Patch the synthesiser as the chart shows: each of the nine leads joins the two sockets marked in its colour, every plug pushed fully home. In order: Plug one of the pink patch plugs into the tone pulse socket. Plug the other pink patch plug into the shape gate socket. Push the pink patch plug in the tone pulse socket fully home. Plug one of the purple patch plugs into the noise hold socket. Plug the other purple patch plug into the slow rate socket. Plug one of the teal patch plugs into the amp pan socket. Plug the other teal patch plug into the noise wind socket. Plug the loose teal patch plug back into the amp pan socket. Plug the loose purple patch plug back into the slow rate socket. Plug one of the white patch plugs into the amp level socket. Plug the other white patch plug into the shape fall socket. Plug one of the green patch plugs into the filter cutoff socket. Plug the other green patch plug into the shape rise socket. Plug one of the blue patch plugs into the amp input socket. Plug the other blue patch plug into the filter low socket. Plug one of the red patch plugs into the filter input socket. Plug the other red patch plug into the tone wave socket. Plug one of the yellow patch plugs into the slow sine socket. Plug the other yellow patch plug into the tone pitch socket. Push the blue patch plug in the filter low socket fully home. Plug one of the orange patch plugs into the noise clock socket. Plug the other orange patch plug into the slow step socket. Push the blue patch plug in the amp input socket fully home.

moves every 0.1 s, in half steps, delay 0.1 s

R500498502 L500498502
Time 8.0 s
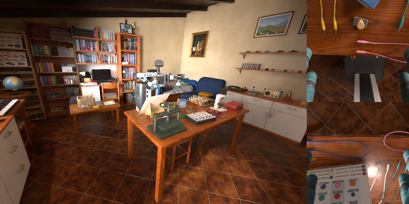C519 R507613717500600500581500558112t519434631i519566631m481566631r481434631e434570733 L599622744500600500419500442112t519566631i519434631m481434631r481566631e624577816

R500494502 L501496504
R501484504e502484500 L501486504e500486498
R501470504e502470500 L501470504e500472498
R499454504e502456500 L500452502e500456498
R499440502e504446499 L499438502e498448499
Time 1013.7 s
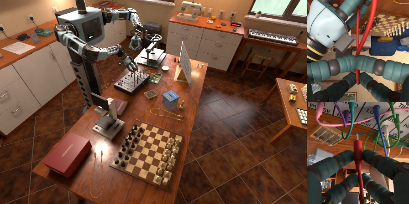C546 R473700538563577492510502599006t518489630i519512631m481506631r481494631e408633476 L471662550491550414599500490000t519504610i519493610m481494629r481507629e452630670

Rt500516493m500480487
Ri500475487r500520488
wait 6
R497500497
R494500493500502500500 L496500494
R491500485500506500500 L490502487
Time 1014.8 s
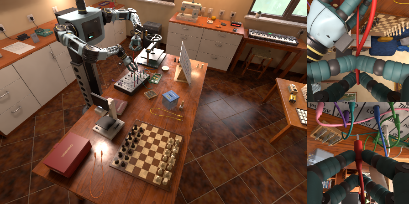C546 R473700538563577492510502599005t518491630i519511631m481505630r481495630e408633476 L471662550491550414599500490000t519504610i519493610m481494629r481507629e452630670

R481498462501516498500 L478510463e524502473
R469500438502526496500 L468520441e535510456
R464512425502532496500 L462532428
R467528428502530496500 L463544431
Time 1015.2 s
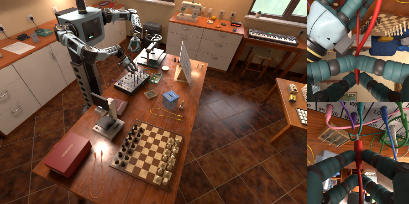C546 R470700533563577488518502598005t518491630i519511631m481505630r481495630e406634473 L469664545491550414599500490000t519504610i519493610m481494629r481507629e455631666

R477554452501522498500 L474558453
R486576477 L486568475
R492582494 L495570491
R494576500 L496564498
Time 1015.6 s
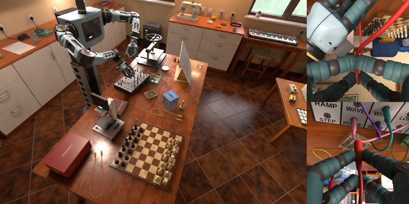C546 R466708523562576480531500595005t518491630i519511631m481505630r481495630e402638470 L465673535491550414599500490000t519504610i519493610m481494629r481507629e460635658

R493558501 L498552499
R494540500 L498536499
L498520499
hold
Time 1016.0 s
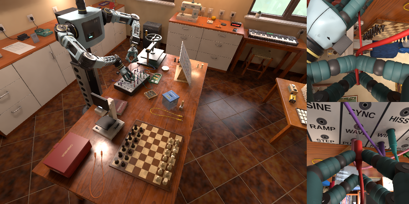C546 R466719523561576479532501595005t518491630i519511631m481505630r481495630e401644473 L465683535491549414599500490000t519504610i519493610m481494629r481507629e460639657

hold
hold
hold
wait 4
R501502498504504500500e504498502 L496502498
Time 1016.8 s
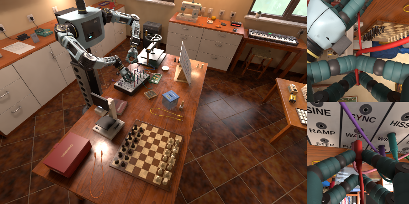C546 R466720523561576479531500595005t518491630i519511631m481505630r481495630e401645473 L465684535491550414599500490000t519504610i519493610m481494629r481507629e460640657

R503504497509508499500 L496504498
R503506497507508499500 L496506498
R501506498 L498506499
R497508501 L497508501
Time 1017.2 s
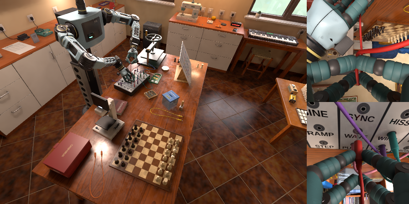C546 R466721522561577480535497594005t518491630i519511631m481505630r481495630e401645473 L465685535491550414599500490000t519504610i519493610m481494629r481507629e460640657

R497510501 L497510501
R497512501 L496510500
R498512499 L496510498
R496510498 L496508498
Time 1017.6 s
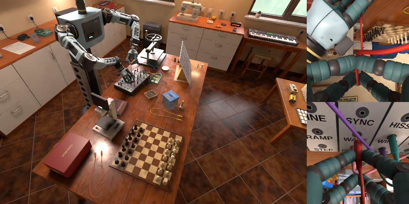C546 R466723523561576480535497594005t518491630i519511631m481505630r481495630e401646473 L465686535491550414599500490000t519504610i519493610m481494629r481507629e460641657

hold
L498502499
hold
hold
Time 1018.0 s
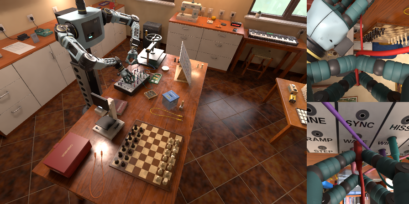C546 R466723523561576480535497594005t518491630i519511631m481505630r481495630e401646473 L465687535491550414599500490000t519504610i519493610m481494629r481507629e460641656

hold
R499504497t501518491i500471484m500476485r500524485 L498500499
R499506497t501526484i500462473m500467474r500533474
R499510497i500461471m500466472r500534472 L498504499
R498512499t500526484i500461471r500534472 L498506499
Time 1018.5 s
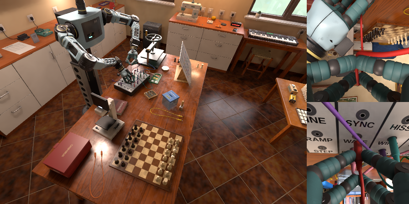C546 R466723523561576480535497594004t518491630i519511631m481505629r481495629e401646473 L465687535491550414599500490000t519504610i519493610m481494629r481507629e460641656

R496516498m500466472 L498508499
R496518498 L498506499
R497522497
R497524497 L499502497
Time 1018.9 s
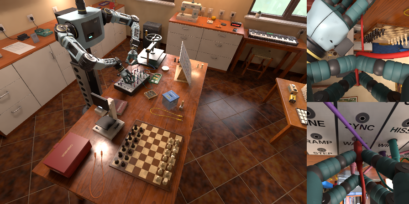C546 R466724523562576480535497594003t518491630i519511631m481505629r481496629e401647474 L465689535491550414599500490000t519504610i519493610m481494629r481507629e460642656

R497524497
hold
hold
hold
hold
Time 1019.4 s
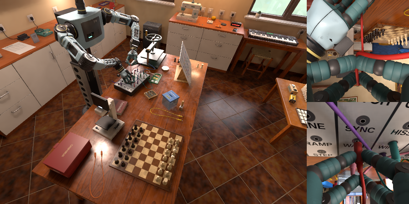C546 R466725523562576479535497594003t517492629i519511631m481506630r481496629e401648474 L464689535491550414599500490000t519504610i519493610m481494629r481507629e460642656

hold
L503500499
L505500498
hold
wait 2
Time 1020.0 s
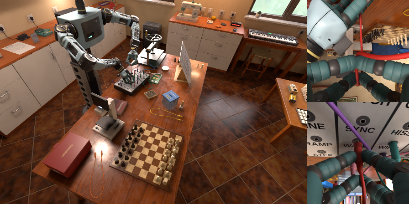C546 R466725523562576479535497594003t517492629i519511631m481506630r481496629e401648474 L465689535491550414599500490000t519504610i519493610m481494629r481507629e460642656

hold
R500516496
R498514495
R499514493
R499516493
R499518493 L498500499
hold
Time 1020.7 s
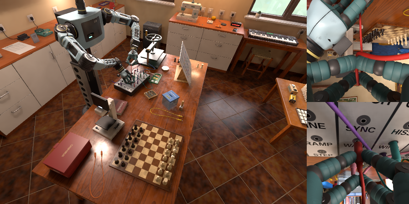C546 R466725523562576480535497594003t518492629i519511631m481506630r481496629e401648474 L465689535491550414599500490000t519504610i519493610m481494629r481507629e460642656

R497520492
hold
hold
R498516495
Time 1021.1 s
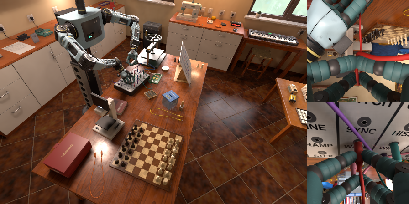C546 R466726523562576480535497594003t518492629i519511631m481506630r481497628e401648474 L465689536491550414599500490000t519504610i519493610m481494629r481507629e460642656

hold
R498514495501502503500
L499500497
hold
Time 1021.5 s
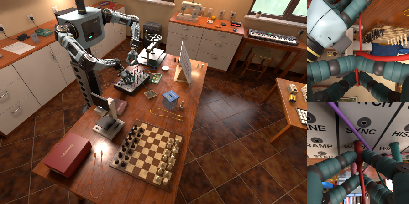C546 R466726523562576480535496594003t518492629i519511631m481506630r481497628e401648474 L465689535491550414599500490000t519504610i519493610m481494629r481507629e460642656

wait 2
R498516495
R498518495
hold
R498518495
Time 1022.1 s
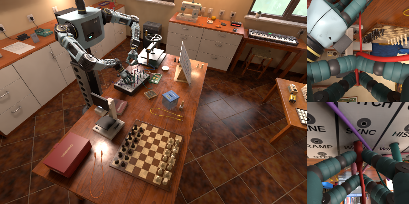C546 R466726523562576480535496593003t518492629i519511631m481506630r481497628e401648474 L465689535491550414599500490000t519504610i519493610m481494629r481507629e460642656

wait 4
R498512495
R498506495
R498500495
R498496495
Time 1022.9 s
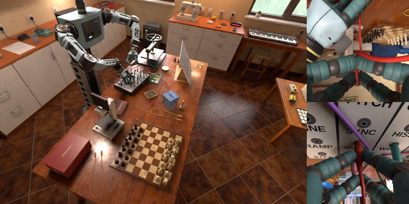C546 R466726523561576480535496593003t518492629i519511631m481506630r481497628e401648474 L465689535491550414599500490000t519504610i519493610m481494629r481507629e460642656

R498494495
hold
hold
hold
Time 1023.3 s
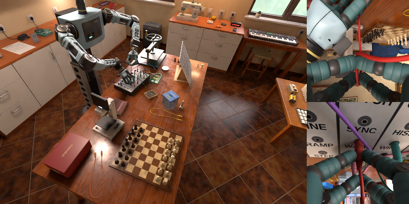C546 R466725522561576480535497593004t519492629i519511631m481506630r481497628e401648473 L465689535491550414599500490000t519504610i519493610m481494629r481507629e460642656

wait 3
Rt500524487m500491495r500505497
Rm500509501r500489502
Rm500509501
Rm500510501r500489502
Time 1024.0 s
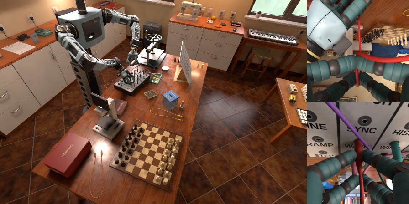C546 R466725522561576480535497593004t519491630i519511631m481507630r481494629e401648473 L465689535491550414599500490000t519504610i519493610m481494629r481507629e460642656

Rm500511501r500489501
Rm500510501r500490501
hold
hold
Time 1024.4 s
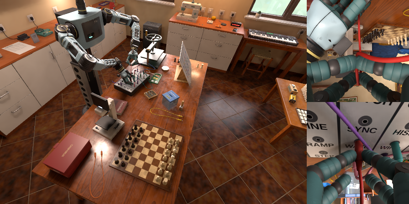C546 R466725522561577480536496593004t519492630i519511631m481519631r481481631e401648473 L465689535491550414599500490000t519504610i519493610m481494629r481507629e460642656

hold
R500498500
R499496502 L496498498
R499490502 L496490498
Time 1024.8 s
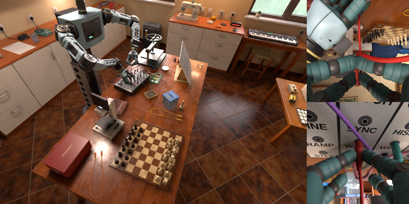C546 R466725522561577480536496593004t519491630i519511631m481522631r481478631e401648473 L465689535491550414599500490000t519504610i519493610m481494629r481507629e460642656

R499482502 L496480498
R499476502e504484495 L498476499
R499472502e504482495 L496478500
R497476501e504484495 L496482500
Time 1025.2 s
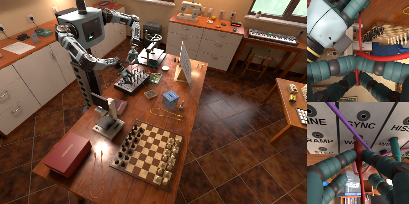C546 R466723522561577480536497593004t519491630i519511631m481522631r481478631e401647473 L466686535491550414599500490000t519504610i519493610m481494629r481507629e460641656

R498486499 L496486500
R498492499 L498490499
hold
hold
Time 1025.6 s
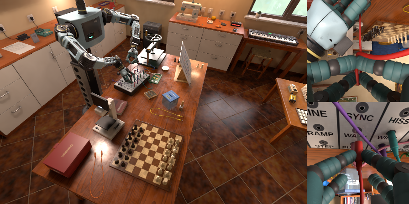C546 R466721523561577480536497593004t518491630i519511631m481522631r481478631e401645473 L465684535491550414599500490000t519504610i519493610m481494629r481507629e460640657

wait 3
L496500500
L494500500
hold
hold
